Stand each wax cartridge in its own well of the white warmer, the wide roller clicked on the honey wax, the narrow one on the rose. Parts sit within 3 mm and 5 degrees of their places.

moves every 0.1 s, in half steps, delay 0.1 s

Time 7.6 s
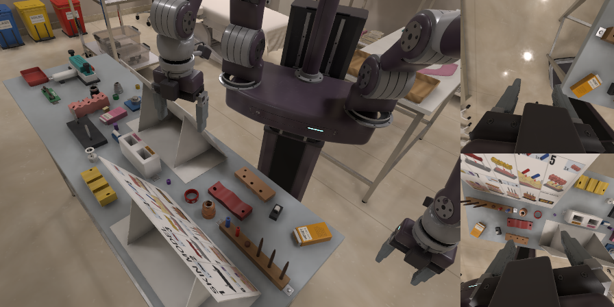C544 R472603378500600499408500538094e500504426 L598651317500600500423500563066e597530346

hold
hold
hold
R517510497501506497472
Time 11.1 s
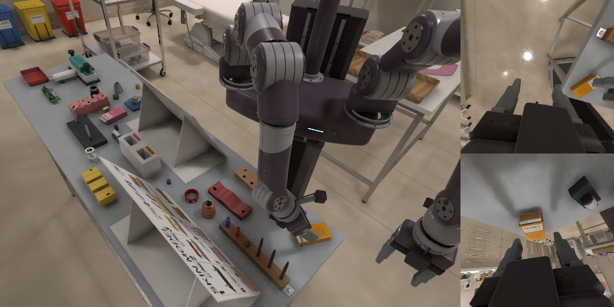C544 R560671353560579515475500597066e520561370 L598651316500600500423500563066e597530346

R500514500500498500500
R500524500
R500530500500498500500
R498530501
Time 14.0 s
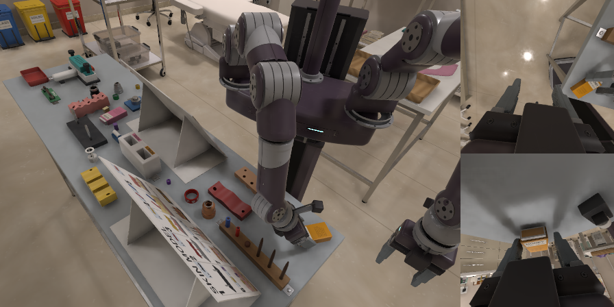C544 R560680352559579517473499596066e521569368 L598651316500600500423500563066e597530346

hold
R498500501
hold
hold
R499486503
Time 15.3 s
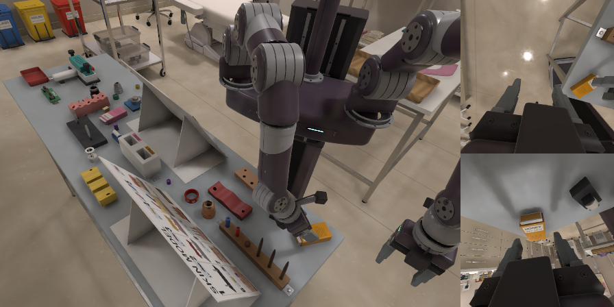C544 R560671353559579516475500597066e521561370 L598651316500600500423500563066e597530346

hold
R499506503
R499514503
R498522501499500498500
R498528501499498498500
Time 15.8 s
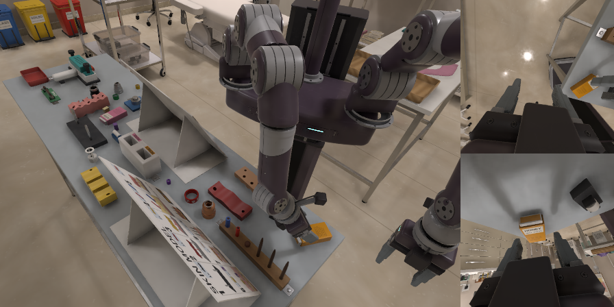C544 R560672353559579516474500597066e521563370 L598651317500600500423500563066e597530346

R499532503
R499528503
R499520503
R499512503
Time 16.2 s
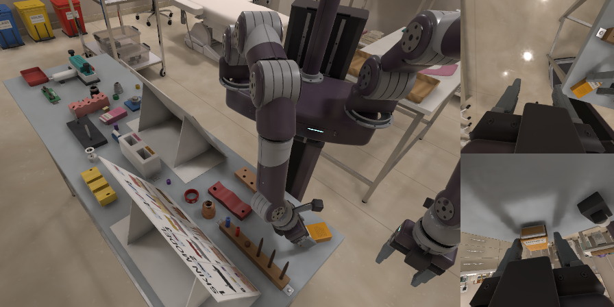C544 R560679353560578517473500596066e521569368 L598651316500600500423500563066e597530346

R499506503
hold
hold
hold
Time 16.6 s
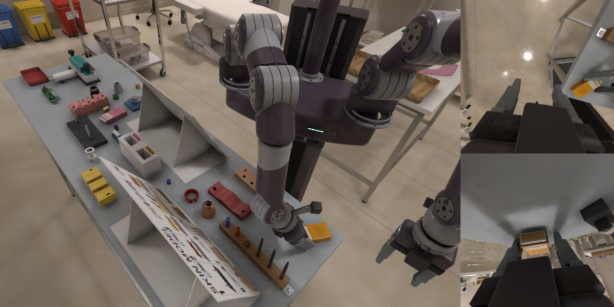C544 R560681353560579516473500596066e521571368 L598651316500600500423500563066e597530346

R499486503
R499474503
R499462503
R499458503
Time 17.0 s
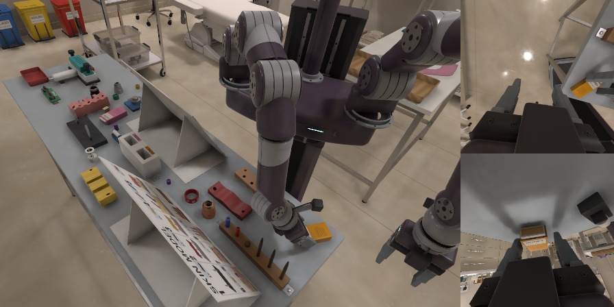C544 R560677353560579516474500596066e521568368 L598651316500600500423500563066e597530346

R499464503500502500500
R499474503
R498486504502502499500
R499494503
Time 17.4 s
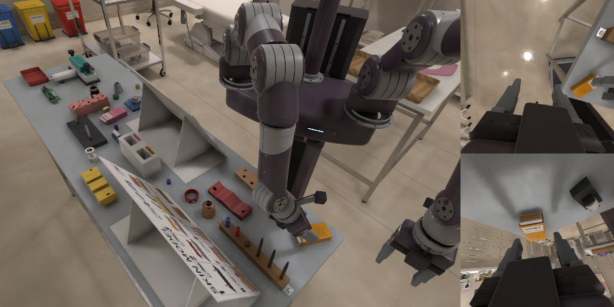C544 R560671353560579515475500597066e520562370 L598651317500600500423500563066e597530346

R499498503500500500500
hold
R499500503
R499506503
R498514501500498500500
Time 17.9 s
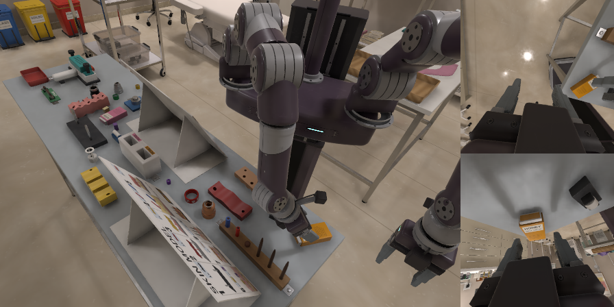C544 R560671353560579515475500597066e520561370 L598651316500600500423500563066e597530346

R498522501498498501500
R498530501498498501500
R499532503
R499528503
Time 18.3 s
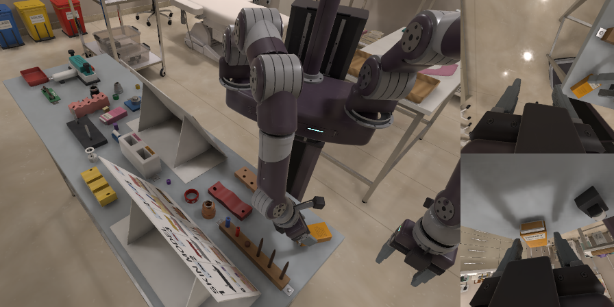C544 R560677352559579516474500596066e521566369 L598651316500600500423500563066e597530346

R499518503
R499512503
hold
hold
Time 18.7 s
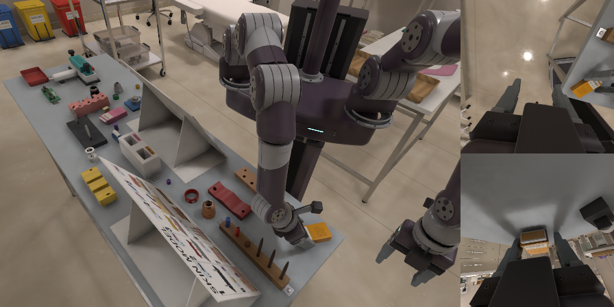C544 R560681352559579516474500596066e521570368 L598651316500600500423500563066e597530346

hold
R499488503
R499474503
R499462503
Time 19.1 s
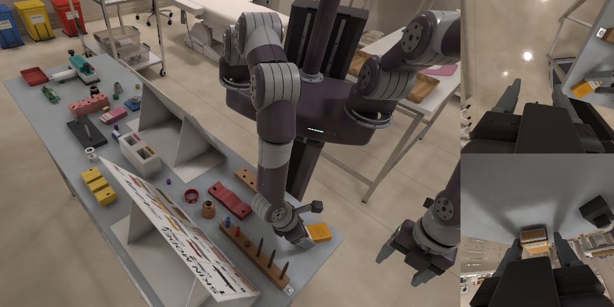C544 R560679353559579516474500596066e521570368 L598651316500600500423500563066e597530346

R498458504
R499464503
R499474503
R499486503
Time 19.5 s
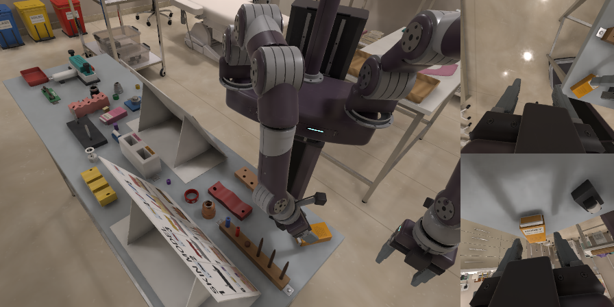C544 R560672353559579516474500597066e521563370 L598651317500600500423500563066e597530346

hold
R499498503500502500500
hold
hold
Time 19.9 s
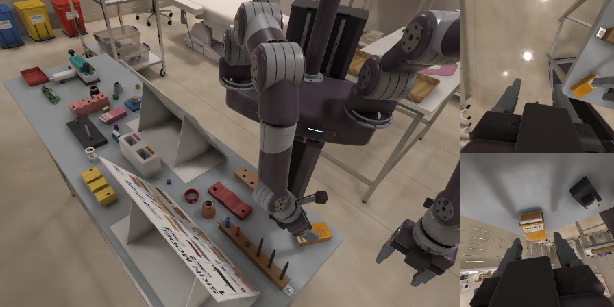C544 R560671353559579515475500597066e521561370 L598651316500600500423500563066e597530346

R498506501
R498514501500498500500
R498522501
R498528501
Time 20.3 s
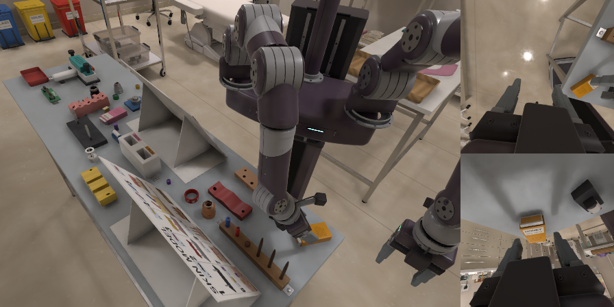C544 R560673352559579516474500596066e521563370 L598651317500600500423500563066e597530346

R499530503499500498500
R499528503
R499522503
R499514503
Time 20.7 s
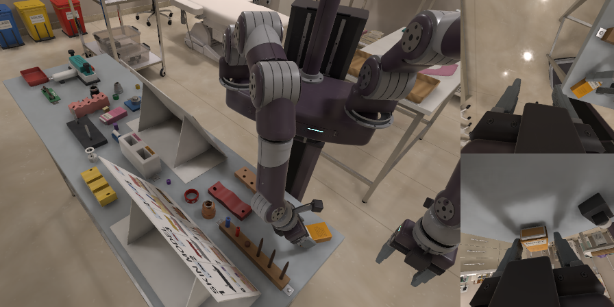C544 R560680352560579516473500596066e521569368 L598651316500600500423500563066e597530346

hold
hold
hold
R499486503
R499474503
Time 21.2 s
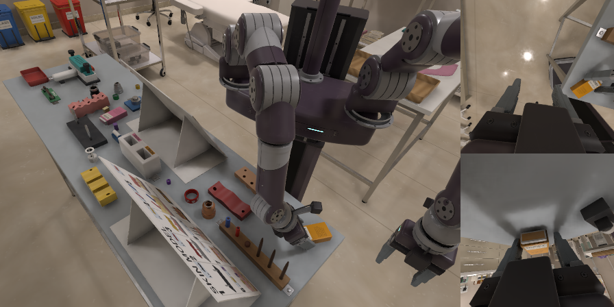C544 R560681352560579516474500596066e521571368 L598651316500600500423500563066e597530346

R499462503
R499458503
R499464503
R498474504500502500500
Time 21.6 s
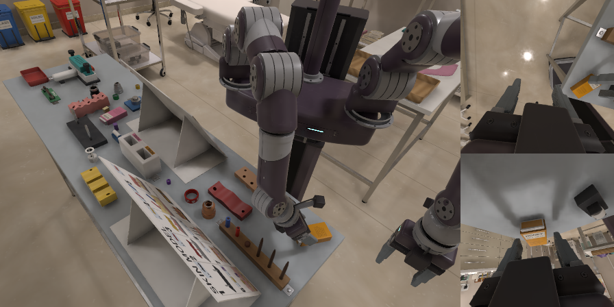C544 R560674352560579516474501597066e521564369 L598651316500600500423500563066e597530346

hold
R499496503
hold
R499498503
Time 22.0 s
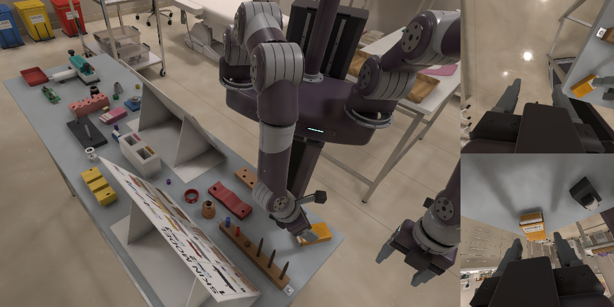C544 R560671353560579515475501597066e520561370 L598651316500600500423500563066e597530346

hold
R499504503
R499512503500498500500
R498524501
R498530501503498501500
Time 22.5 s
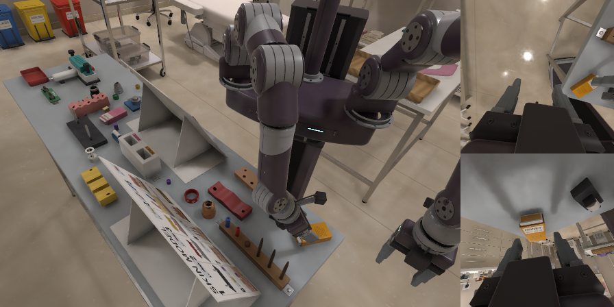C544 R560672353560579516474500597066e520562370 L598651317500600500423500563066e597530346

R499530503
R499528503
R499520503
R499512503497500499500
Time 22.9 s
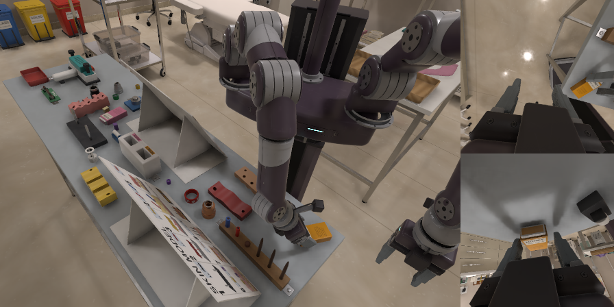C544 R560679352559579518473499596066e521569368 L598651316500600500423500563066e597530346

R498506504
hold
hold
hold
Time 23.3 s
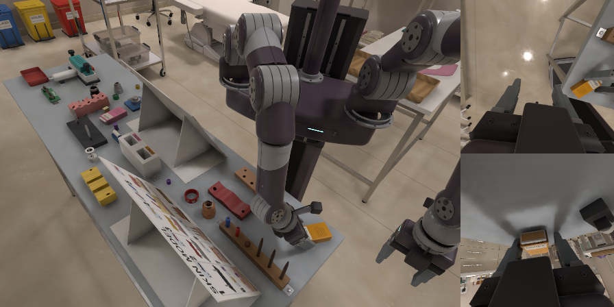C544 R560681353559579517473500596066e521571368 L598651316500600500423500563066e597530346

R499486503
R499474503
R499462503
R499458503
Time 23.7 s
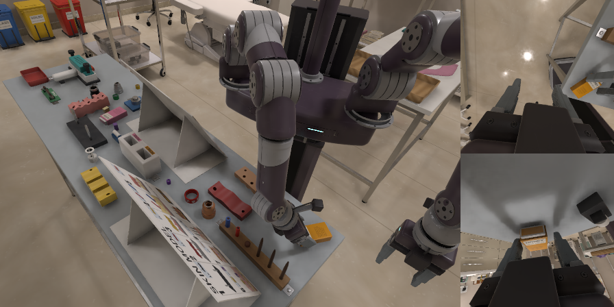C544 R560677353559579517473500596066e521568369 L598651316500600500423500563066e597530346

R499464503500502500500
R499474503
R499486503
hold
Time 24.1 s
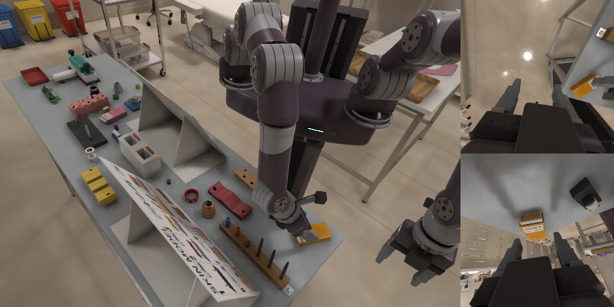C544 R560671353559579516474500597066e520561370 L598651317500600500423500563066e597530346

hold
R501504502
R501512502
R499524503
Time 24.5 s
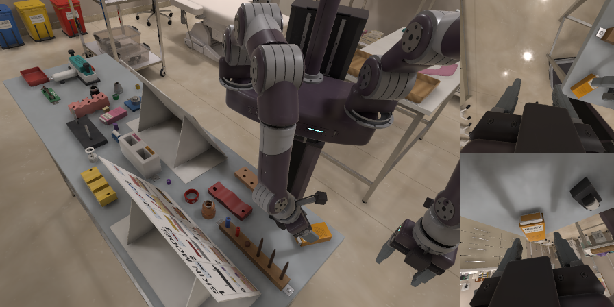C544 R560671353559579516474500597066e520562370 L598651316500600500423500563066e597530346

R498530501
R498530501
R498528501
R499522503
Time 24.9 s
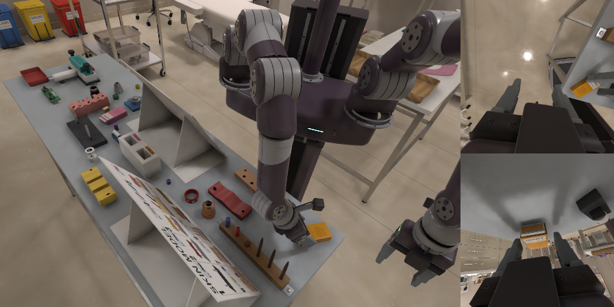C544 R560678352560579516474500597066e521567369 L598651316500600500423500563066e597530346

R499512503
R499504503
hold
hold
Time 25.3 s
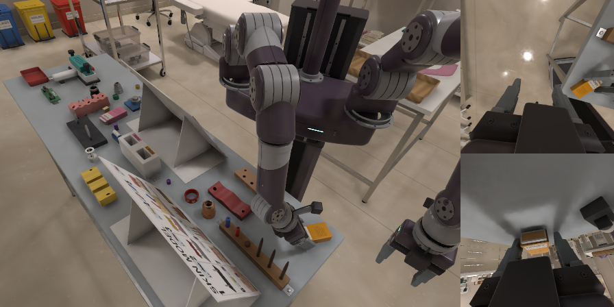C544 R560681352560579516474500597066e521571368 L598651316500600500423500563066e597530346

hold
R497498499
R496498498500502500500
R496498498500504500500
R496498498
hold
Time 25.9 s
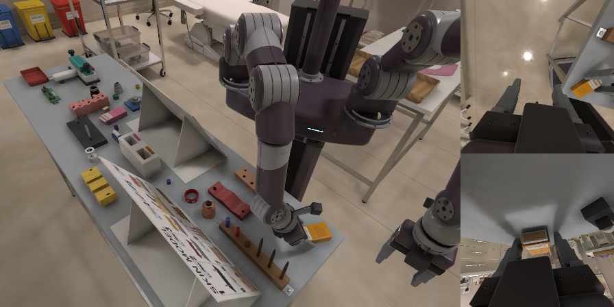C544 R560681352560579515475500597066e520571368 L598651316500600500423500563066e597530346

hold
hold
R499498503500500500460
R499498503500500500460
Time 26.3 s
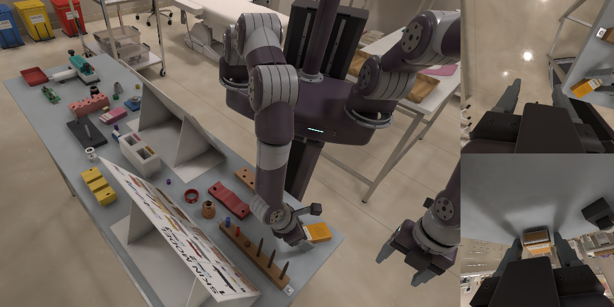C544 R559681351560579515476500597061e520571368 L598651316500600500423500563066e597530346

R499500503498500501460
R499498503498500501490
R499490503500500500490
R499474503500500500490
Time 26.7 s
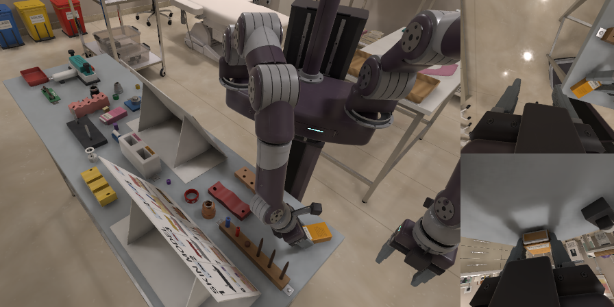C544 R559680351560579515476500597049e520571368 L598651316500600500423500563066e597530346

R491448501501504502500
R479424501504508507500
R458414500507516515500
R432412497510526524500
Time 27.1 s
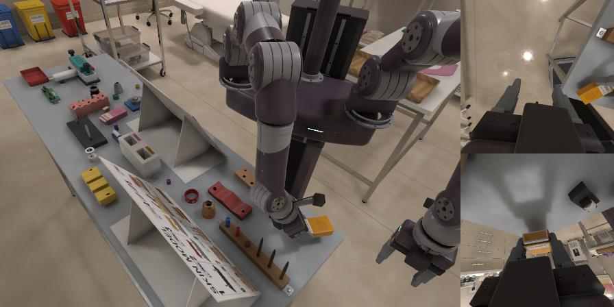C544 R556668351557581513481498598049e519561370 L598651316500600500423499563066e597530346

R415416495514534531500
R408418495514538534500
R405420494511540533500
R404420493509542534500
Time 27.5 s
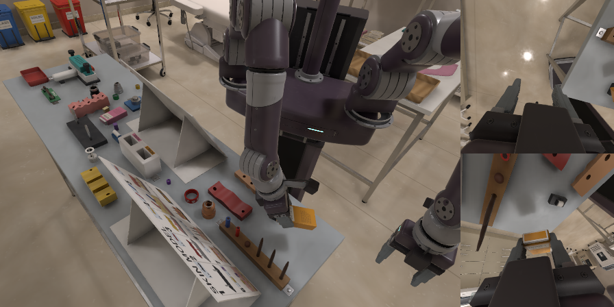C544 R538651349541591507509489599049e513539377 L598651316500600500423499563066e597530346

R405428494506542534500
R404440493504544533500
R411456493500542531500
R424474495498534524500
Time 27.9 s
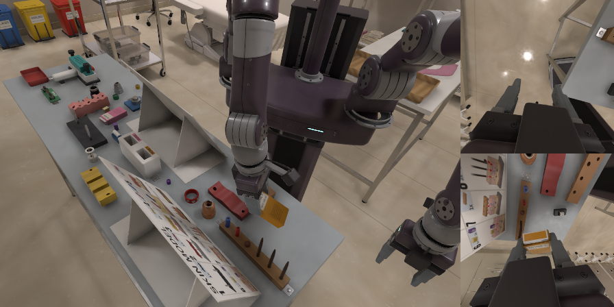C544 R518636347520598500542491590049e508524387 L598651317500600500423499563066e597530346

R441486496498526520500
R458492497499520514500
R476494498498512508500
R488496500
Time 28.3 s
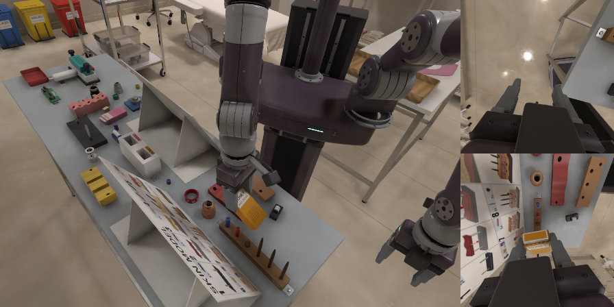C544 R507634346508600497558498581049e505521390 L598651316500600500423500563066e597530346

hold
hold
R499498503
B499498500
B497492500
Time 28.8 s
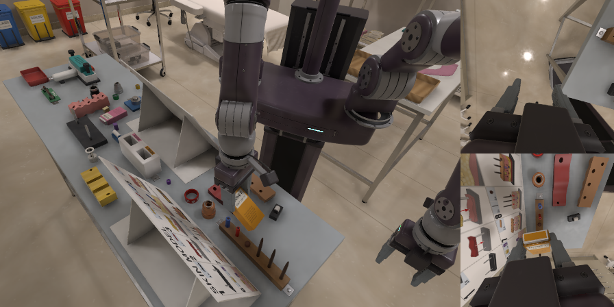C544 R506634346507600496559499581049e505521390 L598651316500600500423500563066e597530346

B494483500
B491474500
B488465501
B485457501
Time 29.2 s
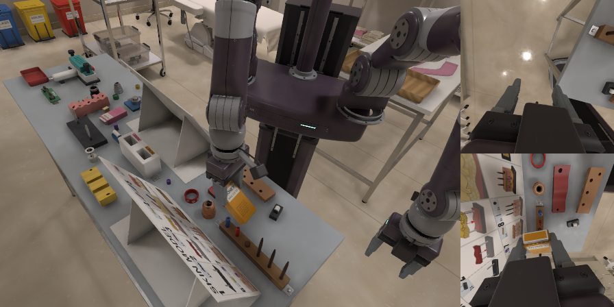C544 R500634352507600496559499581049e500521395 L592651322499600500423499563066e592530351

B483451500
B481446500
B479442501
B477437501
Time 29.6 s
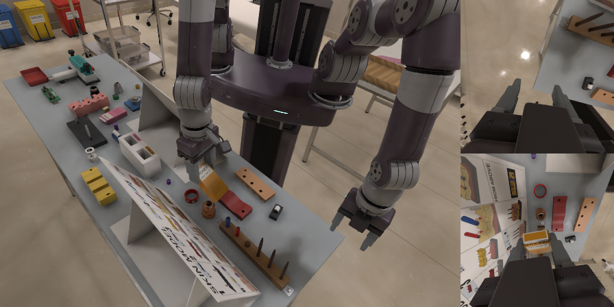C544 R483634367507600496559499581049e483521410 L574651338500600500422499563066e575530366

B477436501
B477434501
B477434500
B477437500
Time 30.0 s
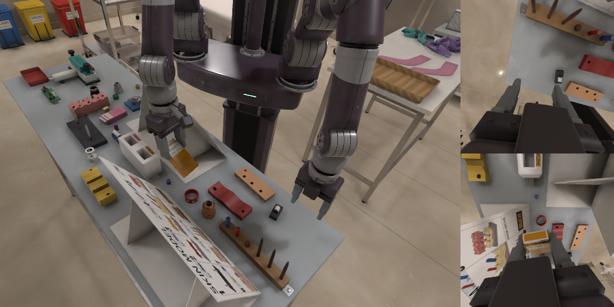C544 R461634387507600496558499581049e462521429 L552651358500600500422500563066e554530385

B478440501
B480444501
B483450500
B485456500
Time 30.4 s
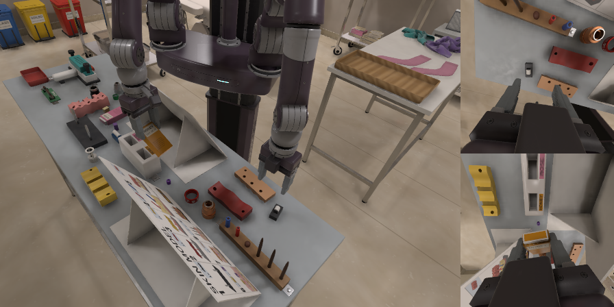C544 R440634405507600496558499581049e441521447 L532650376500600500422500563066e533530404

B487464501
B490472500
B493481500
B496490500
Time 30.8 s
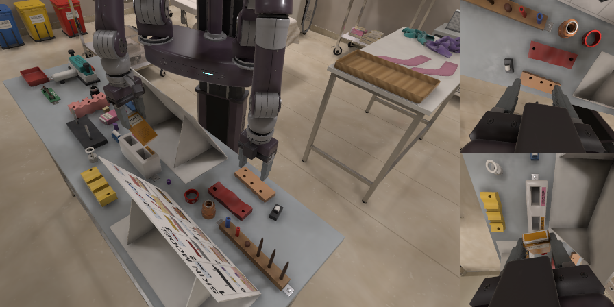C544 R428634416508600496558499581049e428521459 L520650387500600500422500563066e520530415

hold
hold
hold
hold
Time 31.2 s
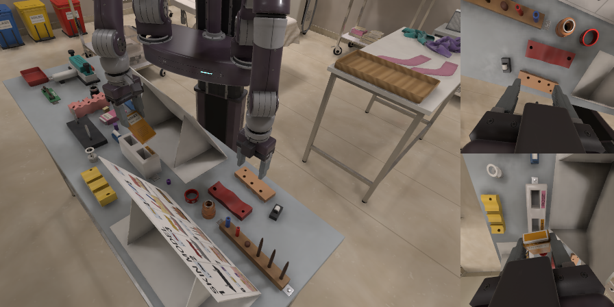C544 R428634416507600496558499581049e426521461 L520651387500600500422500563066e518530417

hold
R491480501500502500500
R486460492498502501500
R480440479494494501500
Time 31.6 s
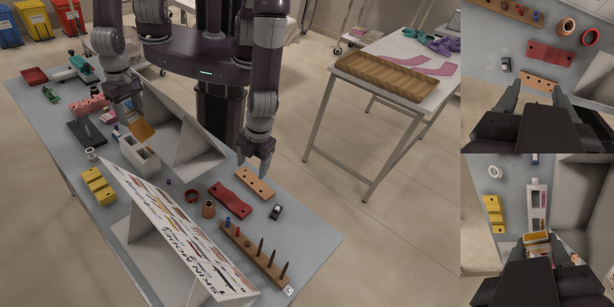C544 R427631416507600496559499581049e426520461 L520651388500600500422500563066e519530417

R473428472487484506500
R473434472480472510500
R477452477473460514500
R480464479471454518500
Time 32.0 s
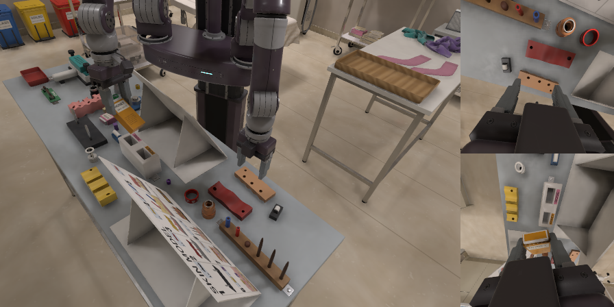C544 R422618410503599485545512588049e425514468 L520651387500600500422500563066e519530417

R485472483472454519500
R490478483473454521500
R490482483473454521500
R489484486474456523500
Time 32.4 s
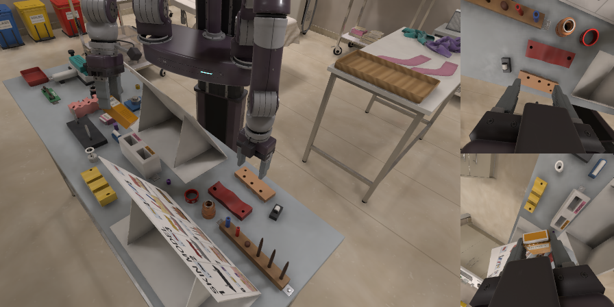C544 R419612405497594465509535593049e426511475 L520651388500600500422500563066e519530417

R491484489473456526500
R493484488474456527500
R494486490474458530500
R494488490474460530500
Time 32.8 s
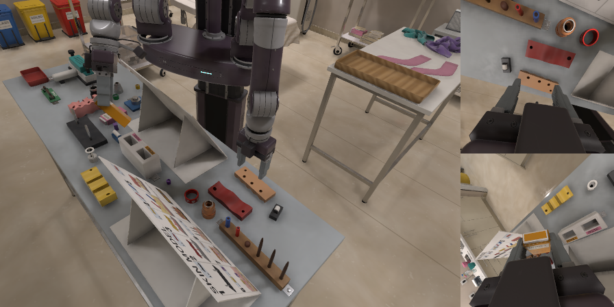C544 R417609401494584446470550581049e426510479 L520651388500600500422500563066e519530417

R495490489474460530500
R497490490475460532500
R497490490475460532500
R498490492475460532500
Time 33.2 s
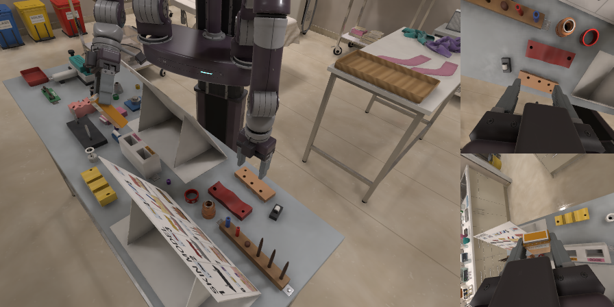C544 R416608399495570429436552556049e425510480 L520651387500600500422500563066e518530417

R499492494474460530500
R499494494474460530500
R501494495475460532500
R503494493475458532500
